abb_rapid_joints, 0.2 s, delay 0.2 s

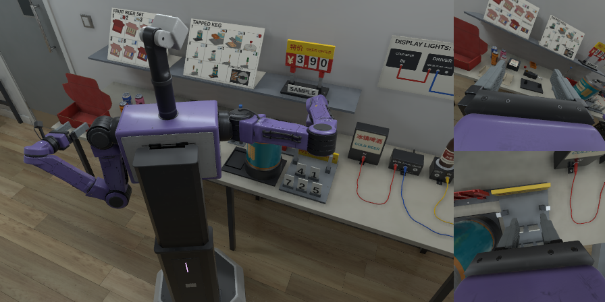R joints 77 127 88 119 58 71 0, 287 -616 997, 23 -22 -95, -41 -90 11, 44. L joints -8 -4 -90 138 62 133 -83, 245 428 1155, 90 -43 -7, -41 -89 21, 94. Torso joints 831. Base. Camera -895 -188 1977, 75 0 -66, -4 -100 -4
T_ROB_R: MoveAbsJ [77.0,126.9,87.8,119.2,58.5,71.3,0.5], vmax, fine, tool0;
T_ROB_R: g_MoveTo 43.8;
T_ROB_L: MoveAbsJ [-8.4,-3.7,-89.6,138.2,62.0,133.2,-82.7], vmax, fine, tool0;
T_ROB_L: g_MoveTo 94.0;
Set_torso [831.2];
Set_base [0.0,0.0,0.0];

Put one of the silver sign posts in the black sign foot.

T_ROB_R: MoveAbsJ [85.3,123.2,72.1,101.5,70.5,56.4,-8.4], vmax, fine, tool0;
T_ROB_L: MoveAbsJ [-8.4,-3.7,-89.7,138.2,62.0,133.2,-82.7], vmax, fine, tool0;
